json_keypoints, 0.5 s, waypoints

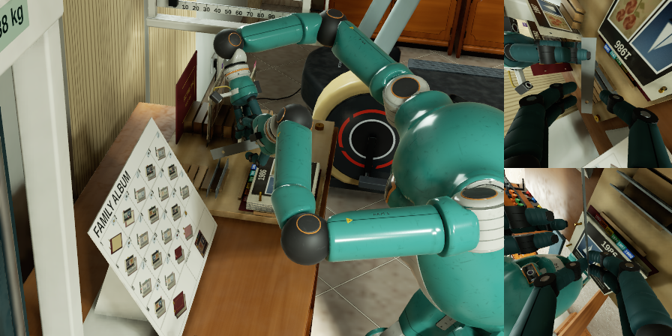R 426 -270 143, -26 60 -76, 29 -70 -65, 0, tips 0 -7 144, 12 7 146, -12 6 146. L 458 -207 162, 30 -71 -64, -24 59 -77, 33, tips 0 26 145, 12 -24 146, -12 -24 146. Base. Camera 691 1389 1104, -13 -84 -53, -99 12 5
{"right": {"points": [456.3, -341.7, 234.0, 422.7, -262.8, 149.4, 428.5, -276.9, 136.4], "thumb": [0.0, -7.0, 144.2], "index": [11.5, 6.5, 146.1], "middle": [-11.5, 6.5, 146.0]}, "left": {"points": [421.1, -121.7, 239.1, 451.1, -191.1, 142.2, 463.9, -222.2, 182.8], "thumb": [0.0, 25.8, 145.3], "index": [11.5, -24.1, 146.3], "middle": [-11.5, -24.0, 146.3]}, "base": [0.0, 0.0, 0.000]}

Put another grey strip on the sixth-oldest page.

{"right": {"points": [456.5, -341.7, 233.9, 422.9, -262.9, 149.3, 428.7, -276.9, 136.3], "thumb": [0.0, 12.4, 132.6], "index": [11.5, -9.7, 137.8], "middle": [-11.5, -9.7, 137.8]}, "left": {"points": [431.5, -145.0, 227.2, 458.4, -210.1, 126.4, 472.7, -243.4, 166.0], "thumb": [0.0, 26.3, 145.4], "index": [11.5, -24.7, 146.5], "middle": [-11.5, -24.7, 146.4]}}
